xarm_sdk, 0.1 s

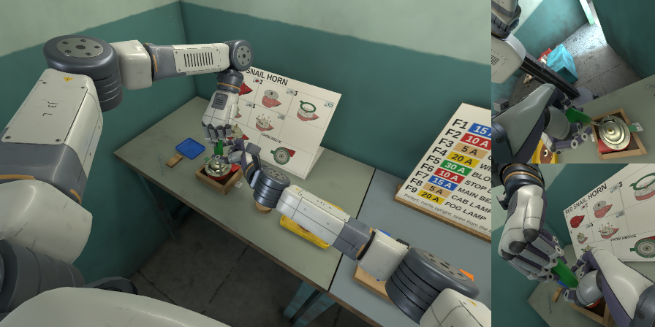R 534 298 164, -2 95 -31, 100 2 0, 23, tips 15 21 124, 15 73 125, 6 43 74, -10 40 66, -21 39 60. L 531 303 207, 0 0 -100, 100 2 0, 12, tips 15 -27 124, 15 -63 125, 6 -46 63, -10 -42 56, -22 -42 51. Base. Head 24 48. Camera 122 32 645, 61 27 -74, 41 -91 0
right.set_servo_cartesian([534.0, 298.0, 164.3, -179.4, -72.0, 90.7])
right.set_gripper_position(200)
right.move_thumb(14.9, 20.7, 124.0)
right.move_index(15.2, 73.3, 125.2)
right.move_middle(6.0, 43.4, 73.8)
right.move_ring(-9.8, 40.5, 65.8)
right.move_little(-21.5, 38.8, 59.7)
left.set_servo_cartesian([531.3, 302.8, 206.6, -179.8, 0.1, 91.3])
left.set_gripper_position(108)
left.move_thumb(15.3, -27.0, 124.2)
left.move_index(15.3, -62.8, 125.3)
left.move_middle(6.5, -45.5, 62.7)
left.move_ring(-10.0, -42.3, 56.0)
left.move_little(-21.9, -42.0, 50.8)
base.move(0.0, 0.0, 0.0)
head.move(24.1, 48.0)

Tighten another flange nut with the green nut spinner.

right.set_servo_cartesian([534.0, 298.0, 164.4, -179.4, -72.0, 90.7])
right.set_gripper_position(167)
right.move_thumb(14.9, 24.7, 124.0)
right.move_index(15.3, 69.3, 125.2)
right.move_middle(5.8, 43.8, 73.9)
right.move_ring(-10.0, 40.4, 65.0)
right.move_little(-21.2, 38.8, 59.8)
left.set_servo_cartesian([531.2, 302.9, 206.6, -179.8, 0.1, 91.3])
left.set_gripper_position(0)
left.move_thumb(15.3, -35.0, 122.2)
left.move_index(16.3, -55.8, 123.3)
left.move_middle(6.5, -45.6, 62.6)
left.move_ring(-10.5, -41.8, 56.7)
left.move_little(-21.5, -42.0, 50.7)
head.move(23.9, 48.0)
